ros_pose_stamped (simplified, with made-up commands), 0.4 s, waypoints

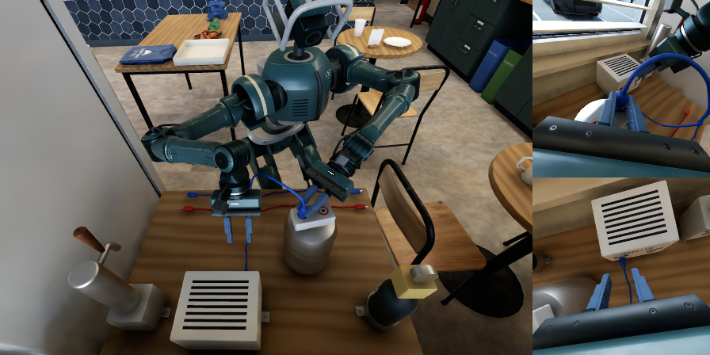R 416 -479 953, 34 -23 -91, -55 -83 1, 36. L 463 -315 991, 13 -90 -42, -99 -14 0, 18. Base. Camera 703 -566 1487, -57 35 -74, 55 83 -4
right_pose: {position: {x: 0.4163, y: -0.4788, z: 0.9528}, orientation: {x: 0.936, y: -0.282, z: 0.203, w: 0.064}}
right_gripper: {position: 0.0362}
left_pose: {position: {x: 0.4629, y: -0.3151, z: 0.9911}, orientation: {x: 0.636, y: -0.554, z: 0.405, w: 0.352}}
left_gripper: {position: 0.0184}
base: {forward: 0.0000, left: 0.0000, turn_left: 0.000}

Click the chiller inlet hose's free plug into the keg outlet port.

right_pose: {position: {x: 0.4162, y: -0.4786, z: 0.9528}, orientation: {x: 0.935, y: -0.282, z: 0.203, w: 0.064}}
left_pose: {position: {x: 0.4628, y: -0.3143, z: 0.9933}, orientation: {x: 0.636, y: -0.553, z: 0.407, w: 0.354}}
left_gripper: {position: 0.0364}
